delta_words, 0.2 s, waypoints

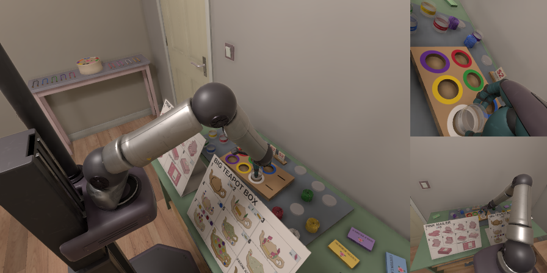R 185 738 662, -1 100 -1, 34 1 94, 42, tips 15 18 124, 24 75 125, 6 75 125, -10 42 56, -22 42 51. Base. Camera 816, -4 62 78, 100 7 0

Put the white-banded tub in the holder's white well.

R left 1 down 6 tipright 1 close 15t501513498i499493499m500494499r500500500l501499501 B500500500
